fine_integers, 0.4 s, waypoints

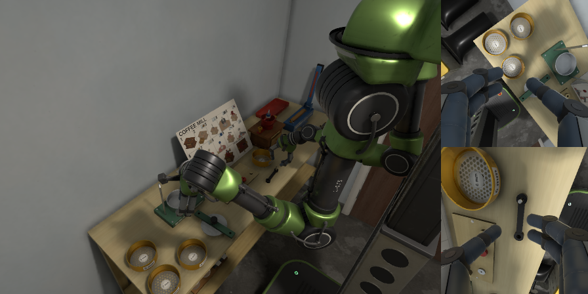R 418 -225 895, 24 5 -97, -94 -23 -24, 33, tips 0 -26 145, 12 24 146, -12 24 147. L 400 396 1157, 26 15 -95, 75 -65 10, 30, tips 0 24 146, 12 -23 147, -12 -23 147. Base. Camera -14 707 1765, 51 -59 -62, -76 -65 -1
41783,-22537,89488,-23104,18240,-2272,3306,0,-2591,14533,1152,2425,14648,-1152,2427,14674,39978,39625,115701,-27946,-13025,-4679,3007,0,2424,14563,1151,-2285,14673,-1152,-2299,14681,0,0,0

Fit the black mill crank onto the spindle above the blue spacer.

37771,-21353,86672,-19754,19134,-4044,3353,0,-2574,14526,1152,2436,14645,-1151,2434,14669,40034,39619,115682,-27948,-13023,-4668,3023,0,2455,14603,1152,-2252,14639,-1152,-2309,14676,-13,-7,3
